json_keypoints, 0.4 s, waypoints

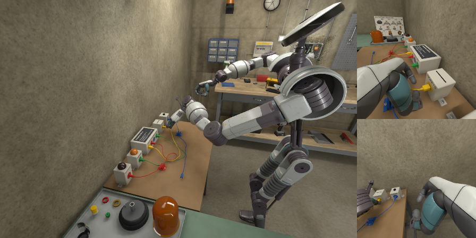R 605 -402 215, 22 61 -77, 94 -35 -1, 12, tips 24 36 133, 26 81 135, 9 54 93. L 792 -85 63, 53 -5 -84, -8 -100 2, 11, tips 24 -36 133, 26 -80 136, 9 -55 93. Base. Camera 388 1070 803, 24 -84 -49, -96 -27 -1
{"right": {"points": [578.4, -474.3, 307.2, 589.8, -396.2, 215.5, 619.3, -407.2, 215.2], "thumb": [24.5, 35.6, 133.3], "index": [25.9, 81.0, 135.1], "middle": [8.9, 54.0, 92.8]}, "left": {"points": [727.8, -78.1, 164.0, 790.5, -100.0, 62.9, 792.8, -69.4, 62.4], "thumb": [24.0, -36.5, 133.2], "index": [26.1, -80.4, 135.7], "middle": [8.8, -54.7, 92.8]}, "base": [0.0, 0.0, 0.000]}

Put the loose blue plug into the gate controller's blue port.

{"right": {"points": [578.2, -474.4, 307.7, 589.5, -396.1, 216.0, 619.1, -407.1, 215.7], "thumb": [24.5, 35.7, 133.3], "index": [25.9, 81.4, 135.0], "middle": [8.9, 54.0, 92.9]}, "left": {"points": [690.2, -79.0, 206.5, 752.6, -101.2, 105.2, 754.9, -69.6, 104.7], "thumb": [24.1, -35.7, 133.3], "index": [26.1, -81.0, 135.6], "middle": [8.8, -54.7, 92.9]}}
